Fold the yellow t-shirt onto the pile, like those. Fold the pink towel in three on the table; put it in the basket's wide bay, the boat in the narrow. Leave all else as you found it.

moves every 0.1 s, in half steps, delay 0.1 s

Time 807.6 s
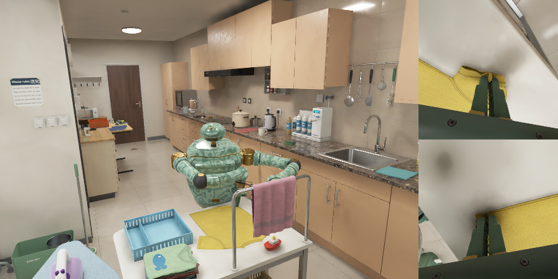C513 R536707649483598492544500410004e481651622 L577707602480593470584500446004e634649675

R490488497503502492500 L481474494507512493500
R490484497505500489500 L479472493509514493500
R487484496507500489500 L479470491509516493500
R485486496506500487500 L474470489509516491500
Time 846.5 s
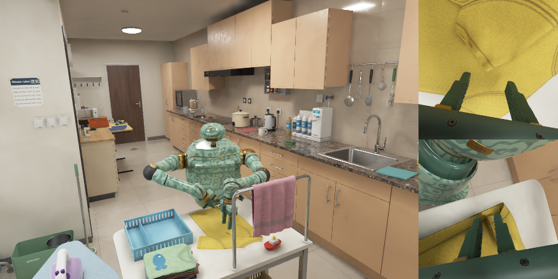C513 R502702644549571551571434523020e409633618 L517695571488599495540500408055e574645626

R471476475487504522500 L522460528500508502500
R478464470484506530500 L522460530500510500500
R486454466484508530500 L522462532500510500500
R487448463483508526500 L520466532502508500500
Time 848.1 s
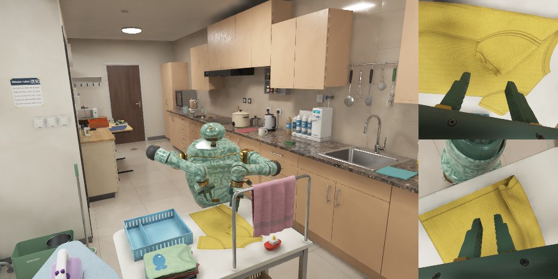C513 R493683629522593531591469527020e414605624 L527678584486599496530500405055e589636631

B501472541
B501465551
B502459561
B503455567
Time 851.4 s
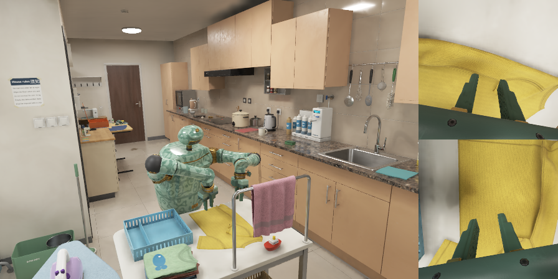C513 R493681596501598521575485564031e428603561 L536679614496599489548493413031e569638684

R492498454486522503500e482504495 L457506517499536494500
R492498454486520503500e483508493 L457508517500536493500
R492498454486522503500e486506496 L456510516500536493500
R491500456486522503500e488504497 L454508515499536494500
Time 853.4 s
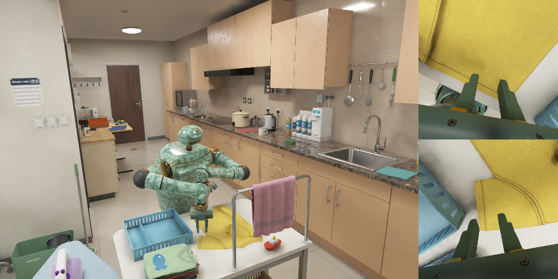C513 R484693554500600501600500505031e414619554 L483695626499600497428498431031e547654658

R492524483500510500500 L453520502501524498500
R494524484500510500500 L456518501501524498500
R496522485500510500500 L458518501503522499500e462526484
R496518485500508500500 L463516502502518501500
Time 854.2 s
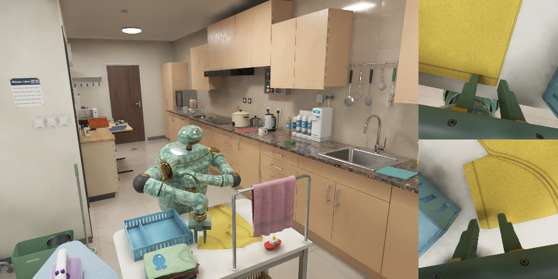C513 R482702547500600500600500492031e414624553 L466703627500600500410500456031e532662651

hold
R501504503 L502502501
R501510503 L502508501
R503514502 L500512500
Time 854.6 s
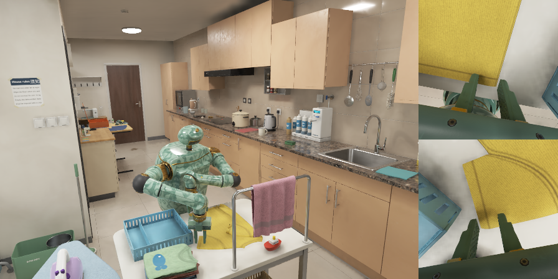C513 R482702547500600500600500492031e414624553 L466703627500600500410500456031e532662651

R502514501 L500514500
R502514501 L501512498
R502512501 L502510501
hold
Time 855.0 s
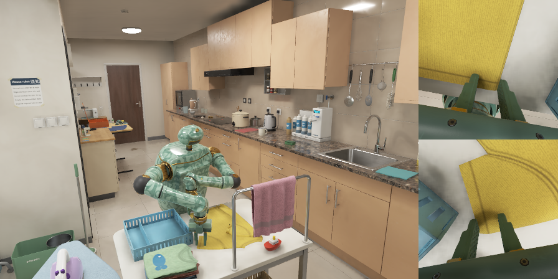C513 R483706547500600500600500492031e415625553 L466706626500600500410500456031e532664652

hold
hold
hold
R499502502 L500500500
R499504502 L500502500
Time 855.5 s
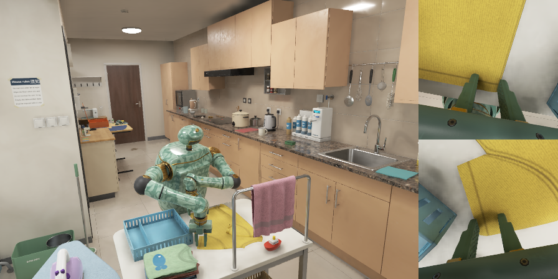C513 R483707547500600500600500492031e415626553 L466707627500600500410500456031e532665652

R499504502 L500504500
R500504500 L500506500
L500506500
R499504502 L499504502
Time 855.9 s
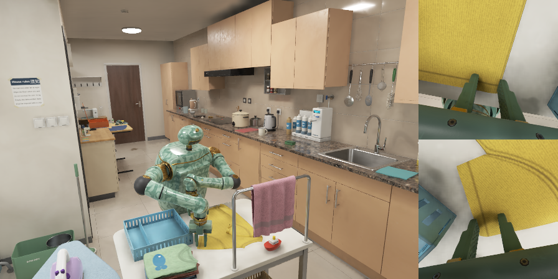C513 R483707547500600500600500492031e415626552 L466708626500600500410500456031e532666653

L500504500
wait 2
R499506502
hold
R499504502502498501496 L500504500500498500495
R500504500
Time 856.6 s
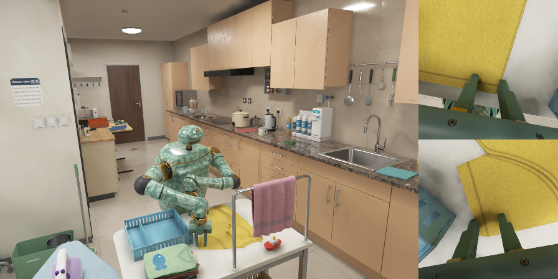C513 R483707547500600499600500492031e415626552 L466708626500600500410500456031e532666653

R503506499500500500494 L502504501500500500490
R504506501 L503504502
R504504501500500500496 L505504503
R506504499 L507504504499500502497
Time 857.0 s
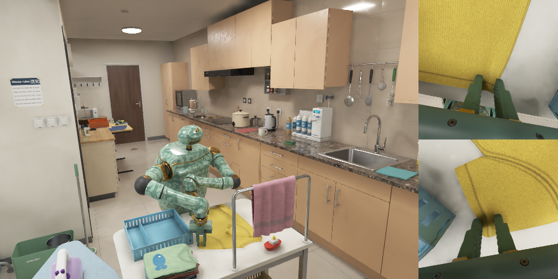C513 R483707547500600500600500492021e416626552 L466708627500600500411501455019e532666653

R506506499502500501495 L507504504499500502492
R504506501 L505504503500500500500
R504504501500500500488 L503504502500500500489
R504504501 L506504502
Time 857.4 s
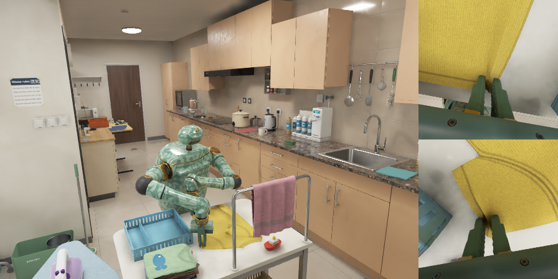C513 R484707547500600500600500492012e417626552 L468708627500600500411500455011e533666654

R507506500 L508504503
hold
L503504502
R500504500
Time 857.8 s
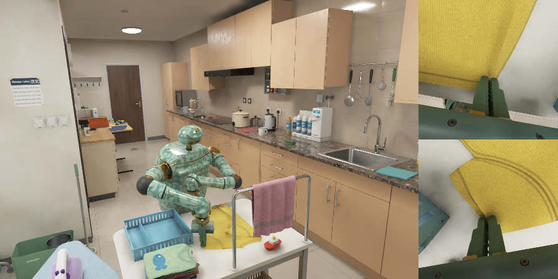C513 R486707547500600500600500492004e418626552 L469708628500600499411499455003e534666654

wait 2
R503500502499498502500 L502502501
R508494503497496501500 L503500502
R511488505496494502500 L503498502499500502500
R512484508496492502500 L503496502498500503500
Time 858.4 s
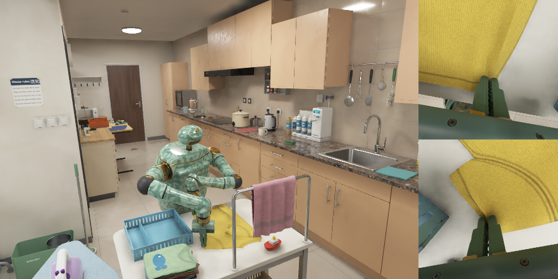C513 R486707547499600499600501493004e419626553 L469708628500600500411500455003e535666654

R515482510495492504500 L503492502499500504500
R518480510495492504500 L503490502499500504500
R521478512493490503500 L505490503497500505500
R523476513492488504500 L505492503497500505500
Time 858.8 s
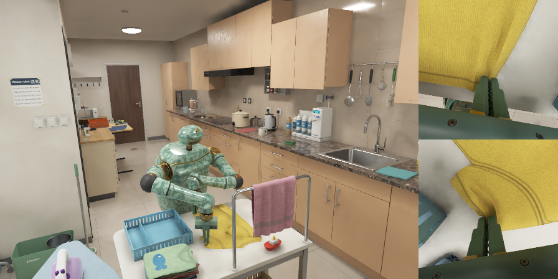C513 R490703549497600496600503499004e423623553 L470706628497600499411497456003e537666656

R524476514491488506500 L507490504498500506500
R529476515491488506500 L508490506497500508500
R534472518490484508500 L508488506495502511500
R539470521488480511500 L511488505493500514500
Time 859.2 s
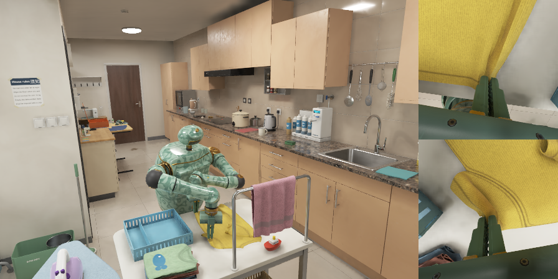C513 R495698551493599489599507507004e431619555 L471704629492600497411491456003e540668658

R544468525485478512500 L514486507492500516500
R548470525485476512500 L515488510491500518500
R548476525485476512500 L515490510491500518500
R548484525485476512500 L516494508491500518500e515546549
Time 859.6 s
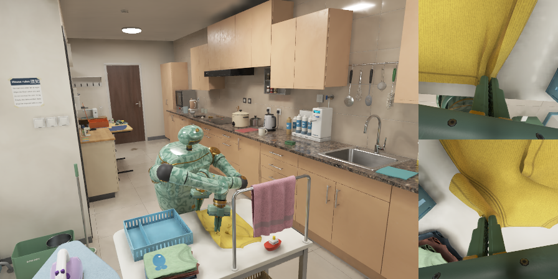C513 R505692556488597478596517522004e444613561 L474702630480598491412478457003e545673665

R547494527488476514500 L516498508491500518500
R545504526493478514500 L513500509491500518500
R544510525494478513500 L513500509489500519500
R543512522494478513500 L514502507491500520500
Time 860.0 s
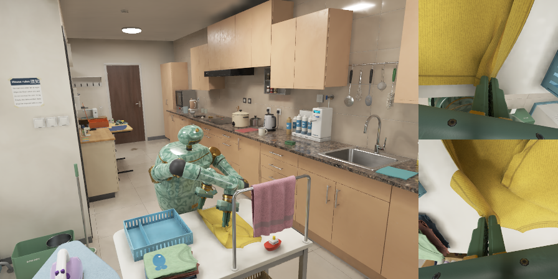C513 R515690562483593467589529536004e458611569 L478701632468593484416464459003e548683676

R542514521494480513500 L512502508492500519500
R539516521492480512500 L510502507491500518500
R537516520495482511500 L510504507491500518500
R537516520496488509500 L510504507492500516500
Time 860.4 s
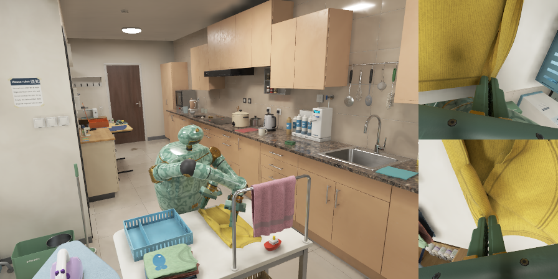C513 R524693566479589460579539547004e470614577 L481702633455586478422450462003e548692688

R534516518496490509500 L508504506493500514500e482534545
R529518517496490509500 L508504506493500514500
R528516516499492509500 L507506504494500513500
R526516515499492509500 L507506504493500510500
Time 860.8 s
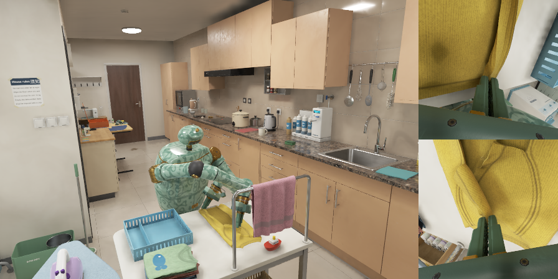C513 R532697570476587456571546552004e479619586 L483703635445579474429439465003e545700699

R524516511497492508500e524534526 L505504503493498510500
R521514512497494505500e520534521 L505504503496498509500
R518514509498494506500e517534518 L504504501496500509500
R514512507 L503504502496500507500
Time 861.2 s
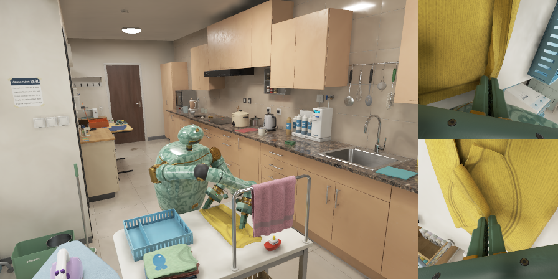C513 R537701573473585454566551555004e485626592 L484704635439574470434433467003e543703706

R508506506499498502500 L502502501498500503500
hold
hold
hold
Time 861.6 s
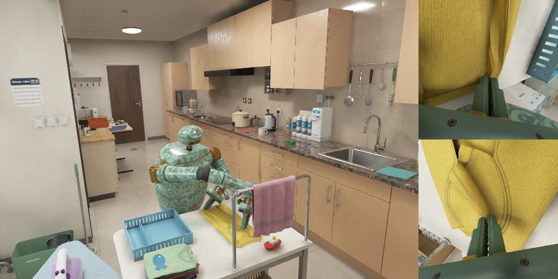C513 R539703574472584453564553556004e487630594 L485704636437571469436430468003e541705708

hold
hold
R503498502500498500500 L504498505
R507498504 L508496506499500502500
R512498508500496500500e506514506 L512496508
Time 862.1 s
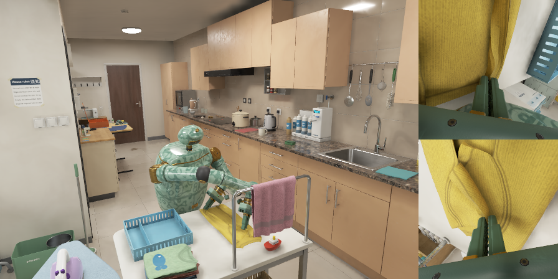C513 R539702574472584453564553556004e487630594 L485704636437571469436430468003e542705708

R513498509500494500500e506514506 L513496509
R510500507e507512507 L513498509
R508500506500496500500 L510498507
R505498503 L505498503499500502500
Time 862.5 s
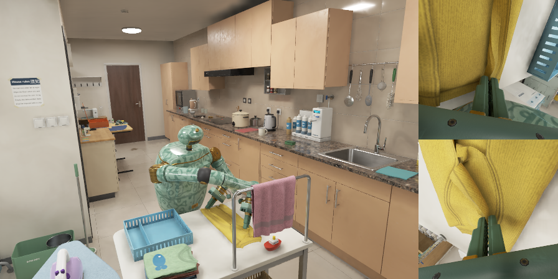C513 R542702575474584452562553558004e488632596 L488704638437571469436430469003e543704711

hold
R499498502
hold
R500500500499500502522 L499500502500500500523
hold
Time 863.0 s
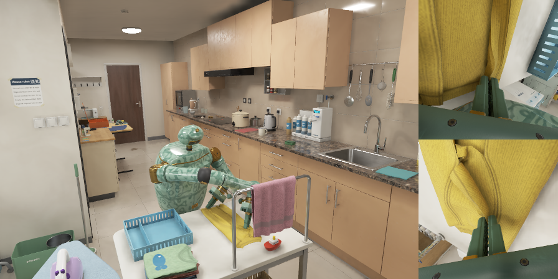C513 R542702576474584452562553559004e488632596 L489704638436570469437429469003e544704712

R501500503500500500500 L500498500501500498500
R501498503501500498500 L500498500
R501498503502500497500 L502498501501500496500
R502496504 L503496502502500494500
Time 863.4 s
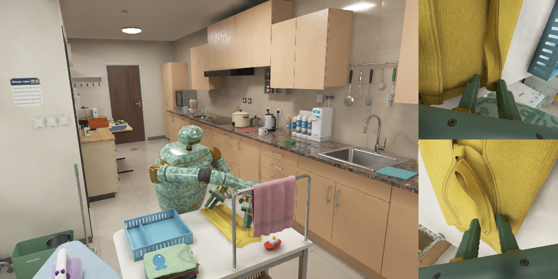C513 R543702576474584452561553559026e489633597 L489703638437571469436430469026e544703711

R505494503502500497500 L505494503504500493500
R508492506506500494500 L507492504505500489500
R507492507510502492500 L508490506508500484500
R506488509512502489500 L508484506513500477500
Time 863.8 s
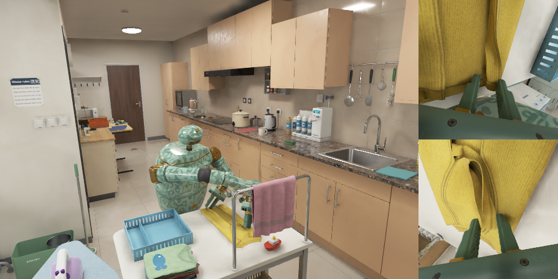C513 R544701577476586454563550560026e488632596 L490703638441575471432434467026e547701709

R506484509516502487500 L511482505513500473500
R506484509516500487500 L511480505512500475500
R504486508514500490500 L511482505511500481500
R504488505510500492500 L509486504507500486500e517462471
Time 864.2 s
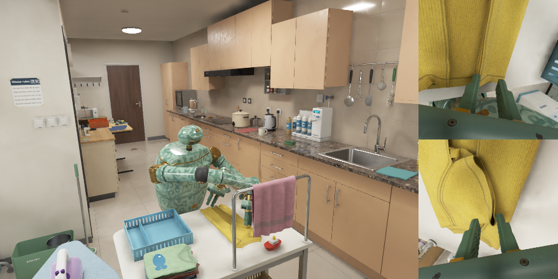C513 R545699579484592464567537564026e485629591 L492699639456587478422450462026e557689698

R502492504506502494500 L505492503504500491500e508478481
L501494503e505488489
L500498500501500498500e502496494
hold
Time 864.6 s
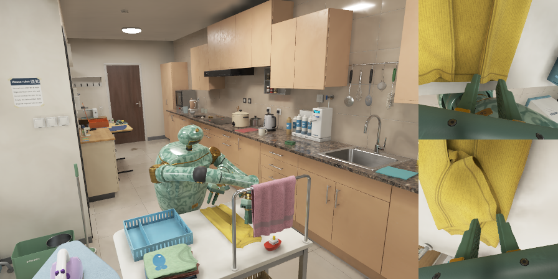C513 R546697579487594468569531565026e483628588 L494697640462591481419458460026e559683694

R499498502
hold
B499505492
B498515476
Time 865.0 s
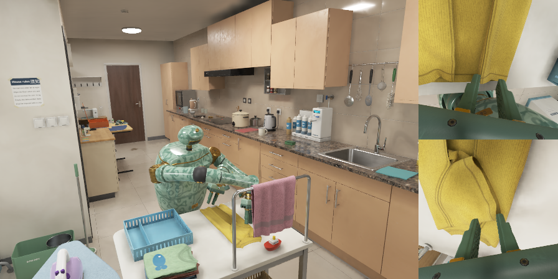C513 R546697579487594468569531565026e483628588 L494697640463591481419458460026e559683693

B496525460
B495533447
B495539438
B495543431
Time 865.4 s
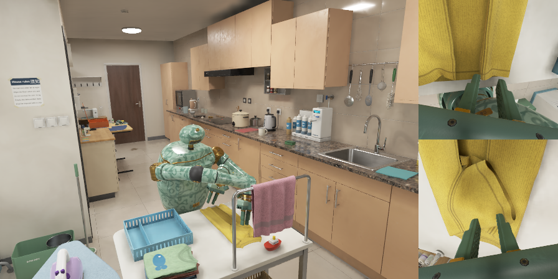C513 R539697576484594470576531557026e477628592 L493697642461591485415458469026e564683688

B495542431
L499498502 B495539436
B495534445
B496526459
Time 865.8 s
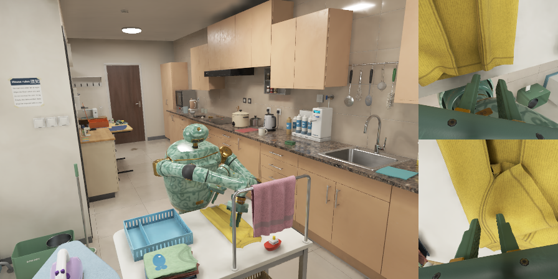C513 R524697573478594474586531541026e467628600 L493697646458591493410458486026e571683677

B497517474
hold
hold
hold
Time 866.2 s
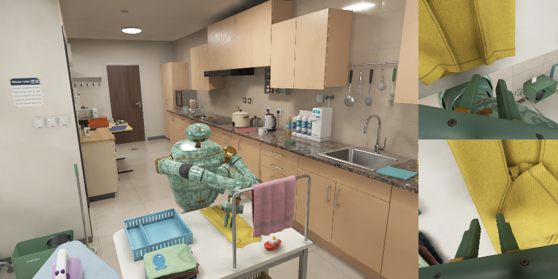C513 R518697572476594476589531533026e464628605 L493697648458591497410458494026e574683672

hold
R494494509501506496507 L506496501502492500507
R487490516504510493500 L510494502504486499500
R482488519506514491500 L510494502506482499500
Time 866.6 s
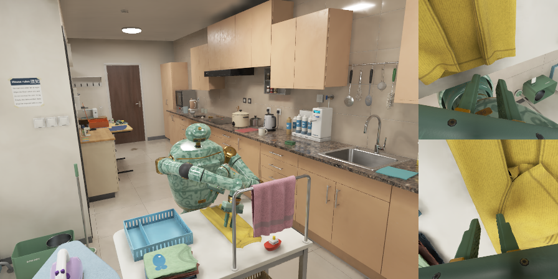C513 R518697573477594476590530532033e463627604 L494697648458591496410458491031e575683673

R479488522506516491500 L512494502508480500500
R479488524506516491500 L514494501508478500500
R479488524506516489500 L516492501508478500500
R478488526506518489500 L516492501508476500500
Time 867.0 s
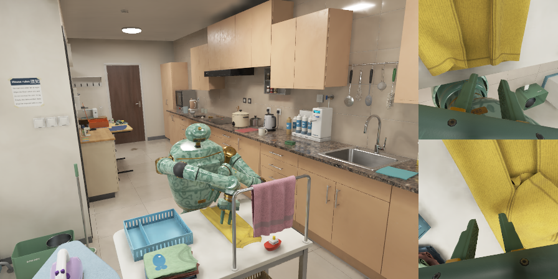C513 R514695577481597482595523523033e455624600 L496696648459591495412459476033e578679674

R478488528506520489500 L516494501508474500500
R478488530507522487500 L516494501508472500500
R475490532509522487500 L516494501511472498500e513488507
R475490534509522487500 L516496501511470498500e513488507
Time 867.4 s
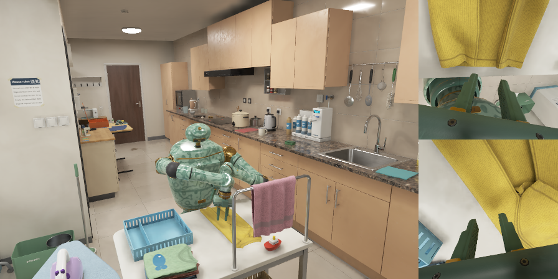C513 R510692583488599489599513510033e445623596 L500694648460592493418461457033e582676675

R475492534509522486500 L516496501510468500500
R474494536509522486500 L516496501512468500500
R474494538509524486500 L514496501513468498500
R476494538509526484500 L514498501513468498500
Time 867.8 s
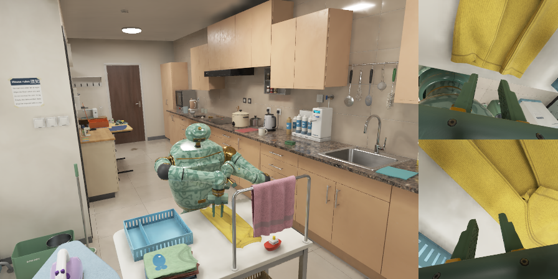C513 R504690590497600496600502494033e434624593 L504693648462592492431466436033e585673677

R476496538509526484500 L514498501510468500500
R476498538509526484500 L514498501512466500500
R476498540509526486500 L512498500513464498500
R476498540510526490500 L510500500511466498500e506488499
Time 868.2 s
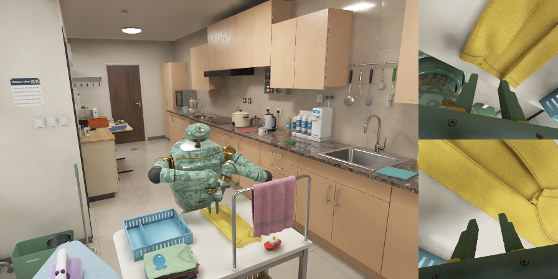C513 R499690598510600502596491474033e422628590 L507693648465593491449473418033e588668678

R478502540509526494500 L510500500511466498500
R480504541511528496500 L510502502510466500500
R480504541511528498500 L508504500508466500500
R480508541511526498500 L508506500508468500500
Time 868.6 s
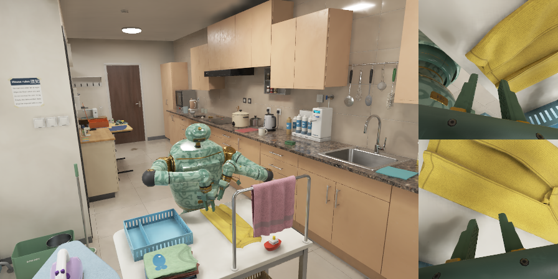C513 R495690607517598506588488455033e414632590 L509694648468594490472480406033e590665678

R482510539511526496500 L508506502510468500500
R484510538511526496500 L508506502510468500500
R484512538511524498500 L506506499509470498500
R484512538511524498500 L506508499509472498500
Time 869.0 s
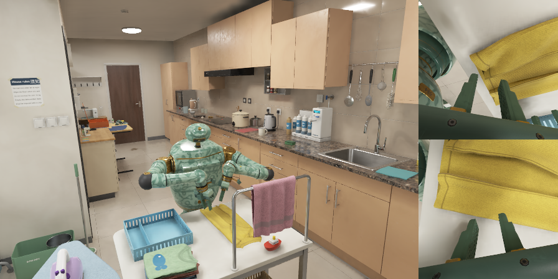C513 R491692615521597510577490437033e410636590 L511695648471595489496487401033e591663679

R485514536511524498500 L506510499508472500500e500502502
R487514534509522498500 L506510501506472499500
R489514534509520498500 L504508501506474499500
R489514533509520498500 L502508500506476499500
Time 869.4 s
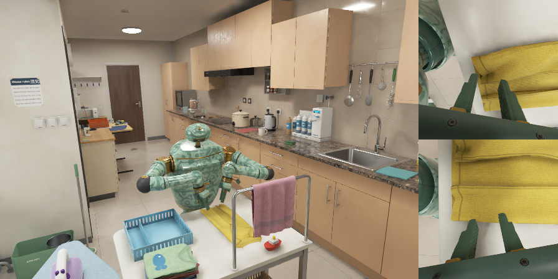C513 R488695623524596513565494424033e406641590 L512697648475596488517493402033e591662679

R490514531507520497500 L502510500506476499500
R490514529507518497500 L502510500506478499500
R492512527507516497500 L502508500506480501500
R493512523506514499500 L500506500506482501500
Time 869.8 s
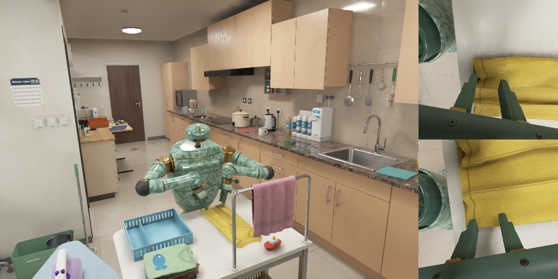C513 R486698629528595515553497415033e404645591 L513699648477597489534497406033e591661678

R494510521504512499500 L500506500504484499500
R495506513502508498500 L500504500502490498500
hold
hold
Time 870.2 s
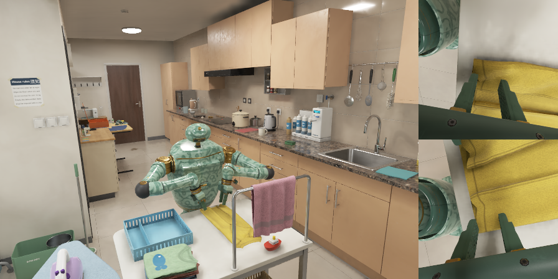C513 R484701633530594515545500411033e404649591 L513701647479597489545500410033e591661678

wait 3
R500500500
hold
hold
R498500502
hold
R500500500500500500503 L500500502500500500503
R500504500 L500504502
